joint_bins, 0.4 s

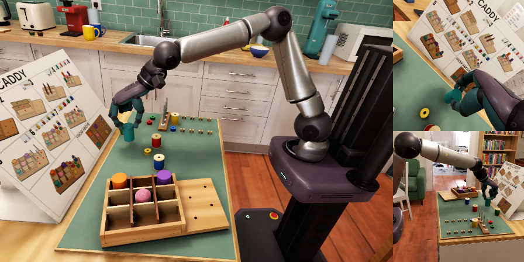R joints 36 36 50 83 -39 39 18, 663 1 942, 0 0 -100, 100 9 0, 26, tips 15 27 124, 24 68 125, 6 68 125, -10 40 60, -21 41 54. Torso joints 545. Base. Camera 551 626 1310, -13 -84 -52, -99 10 10

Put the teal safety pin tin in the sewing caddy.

93 121 126 120 118 144 160 31 128 128 128 128 128 128 128 128 128 128 129 127 128 128 127 128 128 128 128
